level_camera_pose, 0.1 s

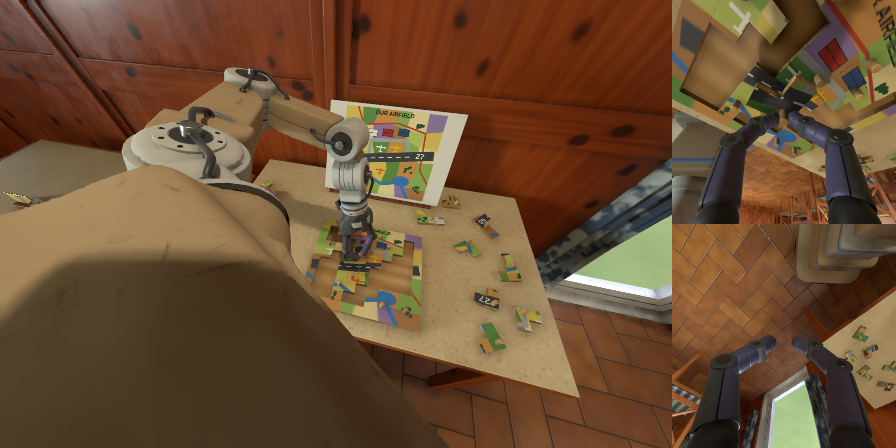R 434 295 -217, 0 100 0, -51 0 86, 18, tips 0 -17 146, 0 17 147. L 64 533 322, 14 96 -23, 84 1 55, 7, tips 0 12 145, 0 -11 146. Base. Head 59 51. Camera 614, 0 78 62, 100 0 0
R609574196500600500449500586018t500500500i500500500 L516633331514596477584501555007t500500500i500500500 B500500500 E500500

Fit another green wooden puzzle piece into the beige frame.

L529634326511596475590501543000t500491496i500514494
